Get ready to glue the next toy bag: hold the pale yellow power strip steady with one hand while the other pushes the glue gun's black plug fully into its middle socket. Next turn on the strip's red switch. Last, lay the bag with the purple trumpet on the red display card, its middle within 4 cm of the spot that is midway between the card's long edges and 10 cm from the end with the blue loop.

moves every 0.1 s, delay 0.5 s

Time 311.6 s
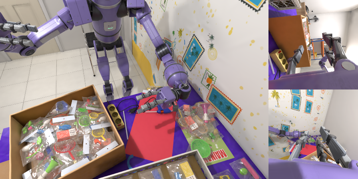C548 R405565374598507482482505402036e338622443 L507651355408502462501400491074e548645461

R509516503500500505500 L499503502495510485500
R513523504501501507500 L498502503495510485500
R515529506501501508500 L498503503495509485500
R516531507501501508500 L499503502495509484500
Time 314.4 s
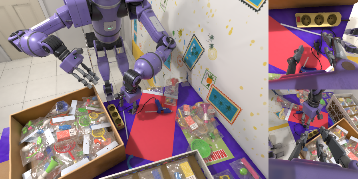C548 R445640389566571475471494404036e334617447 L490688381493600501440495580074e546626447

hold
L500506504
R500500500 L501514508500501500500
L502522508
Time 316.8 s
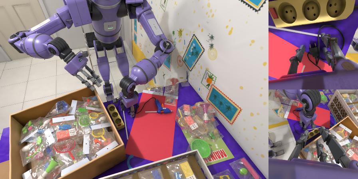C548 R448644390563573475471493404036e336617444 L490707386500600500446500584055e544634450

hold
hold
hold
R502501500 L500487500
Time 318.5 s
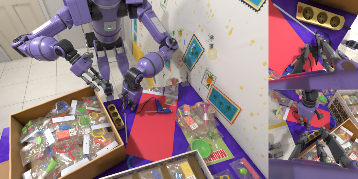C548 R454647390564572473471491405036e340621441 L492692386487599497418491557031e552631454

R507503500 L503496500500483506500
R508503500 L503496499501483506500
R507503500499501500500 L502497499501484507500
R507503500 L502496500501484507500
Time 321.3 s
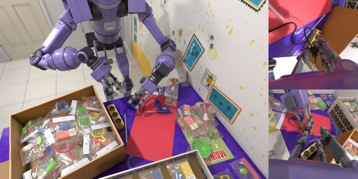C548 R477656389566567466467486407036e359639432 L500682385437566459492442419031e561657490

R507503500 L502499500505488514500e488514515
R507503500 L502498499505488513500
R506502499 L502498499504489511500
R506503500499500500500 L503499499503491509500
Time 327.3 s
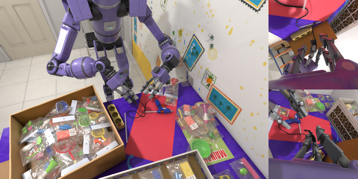C548 R496669384565563458462479410007e377654431 L516671397434542438554469422052e561665517

R484505494506516508500 L481502474504504505500
R484506495506516508500 L477503469504504506500
R483505495506516509500 L476502467505504506500
R483504495506516509500e515495489 L476502468505504506460
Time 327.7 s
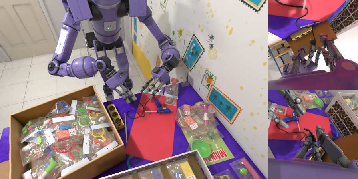C548 R493670383559567454455480413007e379654431 L516671396434542438554469422052e561665517

R483505495506516508500e511487484 L475504469505505506470
R484506495506516508500e507479479 L474505469505505505500
R483506495506516508500e507475477 L473507470505504505500
R483506495506516508500e507475479 L472511474505504506500
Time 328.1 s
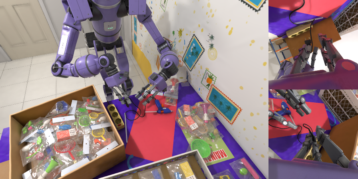C548 R485672381535578449435481426007e386655428 L506672383425539446550480416030e556665498

R483508496506516508500e508476481 L471517482504504506500
R484509496506515508500e508478483 L472521488503503504500
R486514496505513507500e507483488 L479526494503502502500
R490518497504510505500e505488492 L488525497501501501500
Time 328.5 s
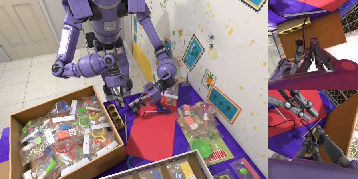C548 R479675379515585449423478440007e389650423 L496674370419537455545490411000e549663484

R495519499502505502500e501491495 L495520499
R498518500e498493496 L499516500
R500510500500500500500e498495498 L500508500
hold
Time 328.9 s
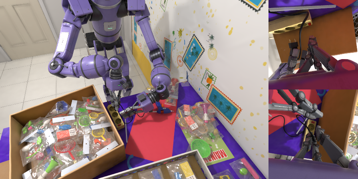C548 R471680376491590457413472459007e393638413 L482684363413532462539499408000e537661470

hold
hold
R500500500
hold
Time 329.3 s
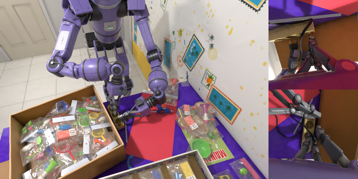C548 R469687376487590459412471463007e393635412 L481691362413532463539499408000e534662469

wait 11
L500503500
L500508500
L500510500
L500509500
L500508500
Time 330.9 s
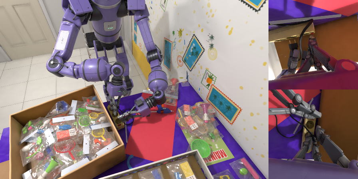C548 R469687376487590459412471463007e393635412 L481691362413532462539499408000e534662470

L500509500501500500500
hold
L500508500
R500501499
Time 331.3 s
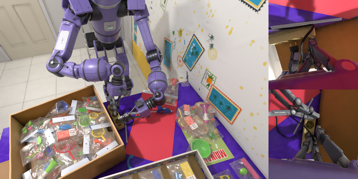C548 R469687376487590459412471463007e393635412 L481694362413532462539499408000e533662469

hold
hold
L500507501
hold
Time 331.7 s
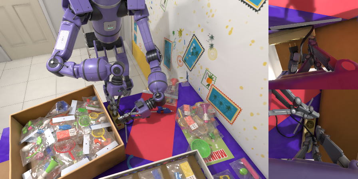C548 R469687376487590459412471463007e393635412 L481694362413531462539500408000e532661468

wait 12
R500505499e501498498
R501509499499501501500e502497497
R501510498e502497498
R501511499e500497499
R500512499e499500500
R499512500
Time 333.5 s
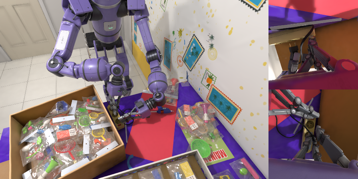C548 R469687376487590459412471463007e393635412 L481694362413531462539500408000e532661468

R500510500
R500509499
R500509499
R500509499
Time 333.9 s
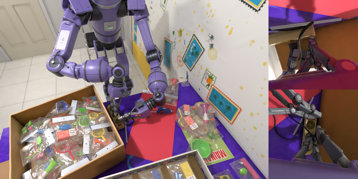C548 R469692376486590458412470464007e394634411 L481694362413531462539500408000e533662468

R500513499
R500518499
R500521500 L500508500
R499524500
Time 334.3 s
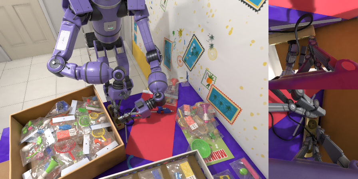C548 R469695376486590458412470464007e394635411 L481694362413531462539499408000e533662468

R500524500 L500509500
hold
R500518500502500498500
R500511500 L500510499
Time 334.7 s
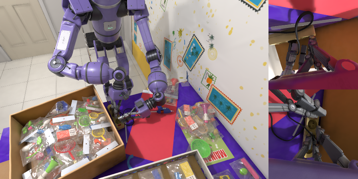C548 R469696376485589458412469464007e395635411 L481694363413531462539499408000e532662468

R500507500
R500503500 L500509500
L500508501
hold
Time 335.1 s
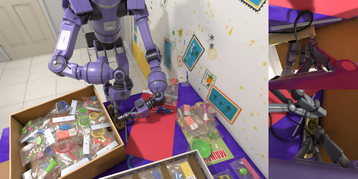C548 R469696376485589457412468465007e395636411 L481694363413531462540499408000e532662468

hold
hold
L500507500
L500508500
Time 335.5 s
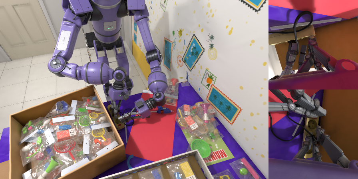C548 R469696376485589457412469465007e395636411 L481694362413531462539499408000e532662469

hold
hold
hold
hold
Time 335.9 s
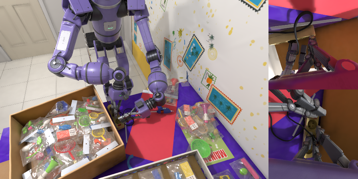C548 R469696376485589458412469465007e395636411 L481694362413531462539499408000e533662468

hold
hold
hold
hold
hold
R500501499500500500500
hold
hold
hold
R500501499500500500529
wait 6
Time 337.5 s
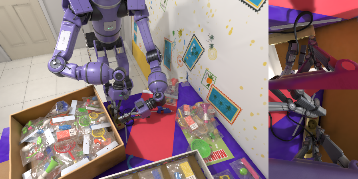C548 R469696376485589458412469465007e395636411 L481694362413531462539500408000e533662468

hold
hold
hold
R501497501501500499500 L500506501
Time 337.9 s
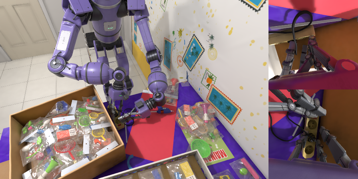C548 R469696376485589458412469465036e395636411 L481694362413531462539500408000e533662468

R502487507 L500502501
R501475513e497482492 L498497501
R496465520500500499500e492469487 L496491499
R489460524501500498500e485465488 L493487497
R482462526502500498500e478472495 L489491496500500499500
R478463525501500497500e474473499 L486494495
R476464525501500497500e473467499 L487498495501500499500
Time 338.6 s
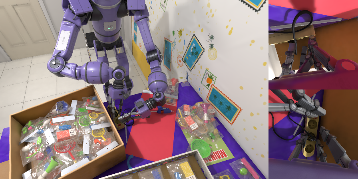C548 R470693377486590458412470464036e394635411 L481694362413531463539500408000e533662469

R476466525502500498500e474470501 L491503497
R479470522502500498500e478479504 L495504498
R483476518e482483503 L498505500
R488483513501500499500e488487503 L500503500
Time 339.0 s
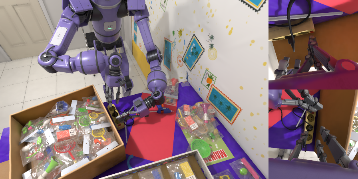C548 R465677387489590459411473464036e388622407 L478690361413532463539500408000e533661468

R493488508
R496495504501500500500
hold
hold
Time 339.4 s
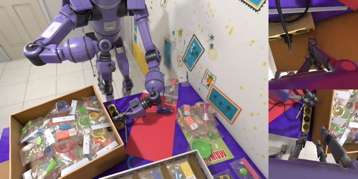C548 R455662398494591459410477463036e376610408 L474690360413533463539500408000e530661466

hold
hold
hold
hold
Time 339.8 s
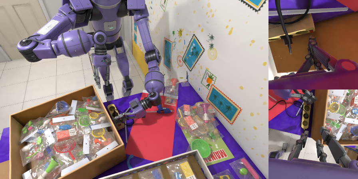C548 R452656402495592460410479463036e372606409 L474690360413533463539500408000e530661466

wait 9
L500502499499499501500
L501503499
L501506499500500501500
L500507499
L500507500
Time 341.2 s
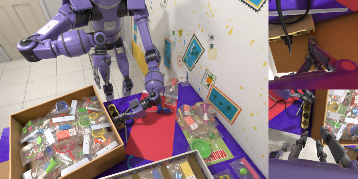C548 R452656402495592460410479463036e373606409 L474691360413533463539500408000e530661466

L500507501
L500508500
L500507500
hold
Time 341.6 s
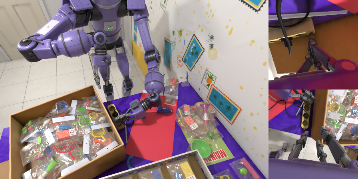C548 R452656402495592460410479463036e373606409 L474692359413532462540500408000e529661466

hold
L500501501
L500495501
L500488500
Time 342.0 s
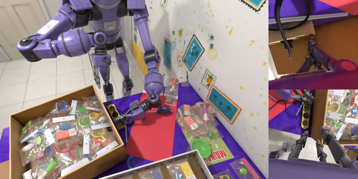C548 R452656402495592460410479463036e373606409 L474694359413531462540500408000e529661466

L500483500
L500489500
L500497500
hold
hold
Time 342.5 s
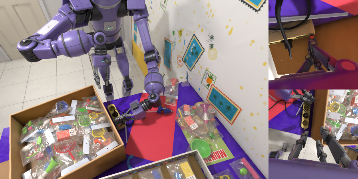C548 R452657401495592461410479463036e373606409 L474692359413532462540500408000e530661466

hold
hold
hold
L500500500
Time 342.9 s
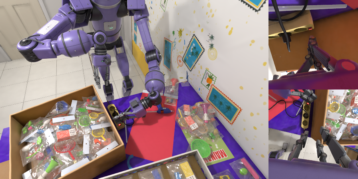C548 R452656402495592460410479463036e373606409 L474689359413532462540500408000e531661466

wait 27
L511493505500500500540
L523485510500500500540
L534478514500500500540
L539475516499501499540
L541476514496502496540e526495512
L539480510492504492540
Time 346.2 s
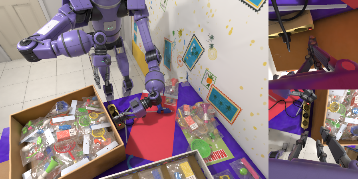C548 R452656402495592460410479463036e373606409 L474688359413532462540500408000e531661466

L533485505489506489540
L527489501488506488540
L523492499488506488532
L521493499488506488500
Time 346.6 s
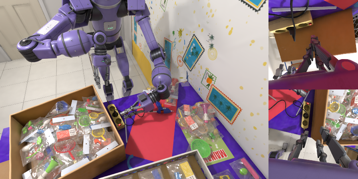C548 R452656402495592461410479463036e372606409 L487680365413532462540499408009e542660473

L520494498488506487500
L519495498488506487500
L519494498488506488500
L520494498489505488500
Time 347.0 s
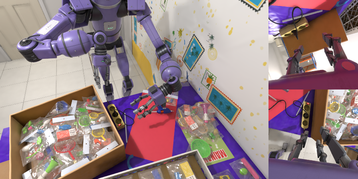C548 R452656402495592460410479463036e373606409 L502673368416540462532480407083e551656475

L520494497489505487500
L520495497488506487500
L520495498488506487500
L522495499489506487500
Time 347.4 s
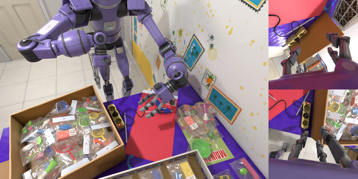C548 R452656402495592460410479463036e373606409 L512669367422550462515455412096e557650474

L523495499490506487500e508493501
L525496498490506486500
L526497498491507486500
L529496499491507486500
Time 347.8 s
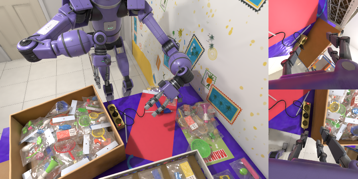C548 R452656402495592460410479463036e373606409 L520667366428556459500441420096e561646474

L531498500492507485500
L533498500493507484500
L535498500495507484500
L537500500496507484500
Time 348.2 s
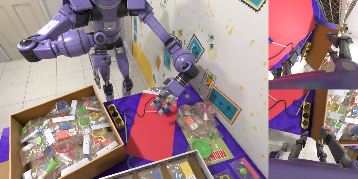C548 R452657402495592461410479463036e373606409 L530665365437563455479431431096e565643476

L540502501497507484500
L542502502499507484500
L544503503501507483500
L546504503502507482500
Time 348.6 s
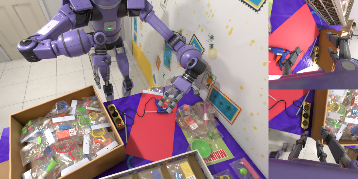C548 R452656402495592460410479463036e373606409 L546664365449572454453431445096e571635476

L547505503503506482500
L548505504504505483500
L548505504504505483500
L547505503504505483500
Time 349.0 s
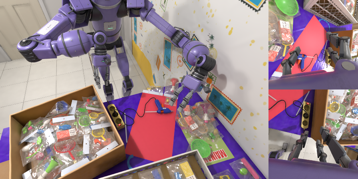C548 R452656402495592460410479463036e373606409 L562664366461581456434442453096e574629475

L541504503504505485500
L535503503503504487500
L526503502502503490500
L519502501501502493500
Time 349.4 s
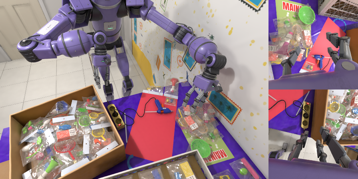C548 R452656402495592460410479463036e373606409 L582666367479590463417464459096e575621472

L509501500500501496500
L503501500500500498500
hold
hold
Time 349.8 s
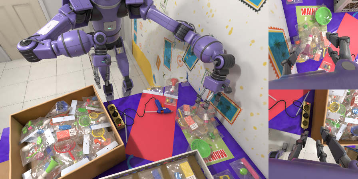C548 R452656402495592460410479463036e373606409 L601668369497595469408485464096e575614468

L501508500500501500500
L502518501500502500500
L503526501500503500500
L503530500500503500500
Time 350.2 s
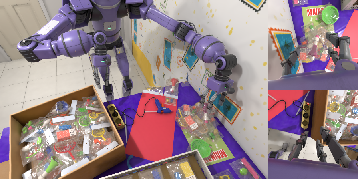C548 R452656402495592460410479463036e373606409 L606669369503595470406492466096e574613467

L501527500
L500521501
L500515501
L500511501
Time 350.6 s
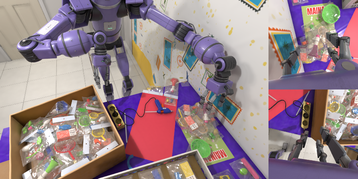C548 R452656402495592460410479463036e373606409 L606673369503595470406492467096e573615466

L500506500
hold
hold
hold
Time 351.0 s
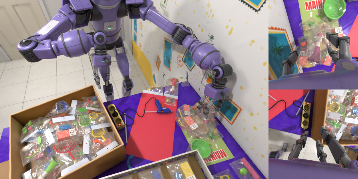C548 R452656402495592460410479463036e373606409 L607685370502595470405492470096e570619464

L500500500500500500460
L500500500500500500460
L500500500500500500460
hold
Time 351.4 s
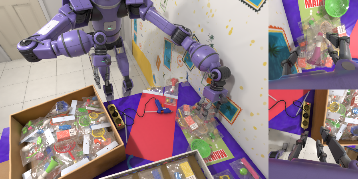C548 R452656402495592460410479463036e373606409 L607687370502595470405492470096e570620464

L500500500500500500460
L500500500500500500464
hold
hold
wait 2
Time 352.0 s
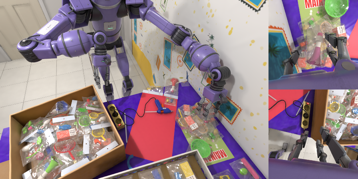C548 R452656402495592460410479463036e373606409 L607687370502595470405493470081e570620464

L500500500500500500497
hold
hold
hold
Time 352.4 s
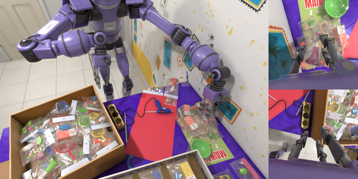C548 R452656402495592460410479463036e373606409 L607687370502595470405493470045e570620464

hold
hold
hold
L499486499e502498502
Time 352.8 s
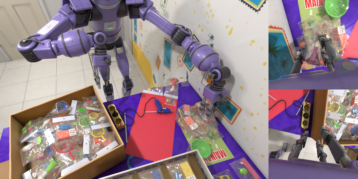C548 R452656402495592460410479463036e373606409 L607687370502595470405493470043e570620464

L497471499e506494504
L493459497
L486455495499501500500
L471465489498503499500
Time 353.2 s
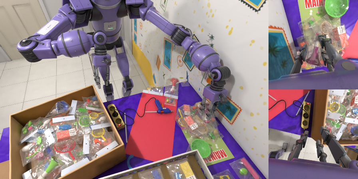C548 R452656402495592460410479463036e373606409 L607687370502595470405493470043e570620464

L457482485497504499500
L449496483496505499500
L449503482496505498500
L449507482496506498500
